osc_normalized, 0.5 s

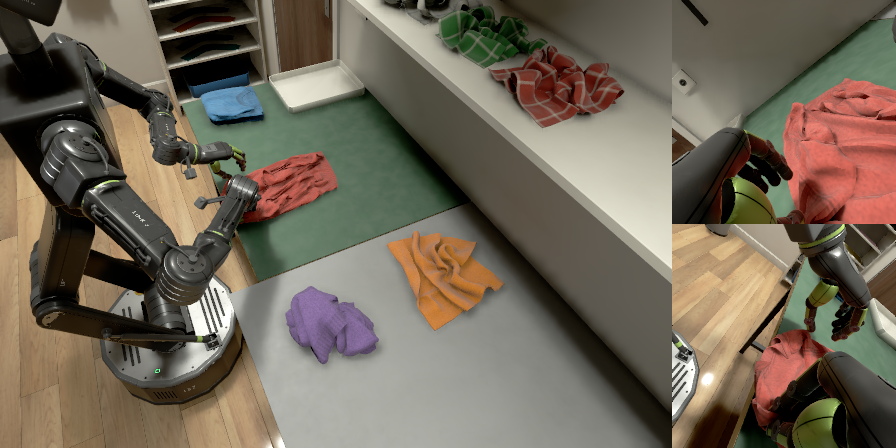R 337 -156 855, -1 0 -100, 9 100 0, 0, tips 16 39 125, 23 50 126, 4 47 125, -12 47 122, -28 49 109. L 376 21 862, 35 4 -94, -93 -10 -35, 31, tips 15 -26 123, 21 -71 125, 4 -74 125, -13 -72 121, -28 -74 110. Base. Camera 224 -1034 1803, 28 59 -76, 91 -42 0

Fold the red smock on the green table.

[0.000, 0.000, 0.000, 0.000, 0.000, 0.000, 1.00, 0.000, 0.000, 0.000, 0.000, 0.000, 0.000, 0.000, 0.000, 0.000, 0.000, 0.000, 0.000, 0.000, 0.000, 0.000, -0.074, -0.168, -0.046, 0.034, -0.239, 0.121, 0.39, -0.003, 0.013, 0.005, 0.000, 0.003, 0.001, 0.000, 0.008, -0.001, 0.000, 0.000, 0.000, 0.000, 0.000, 0.000, 0.000, 0.000, 0.000]
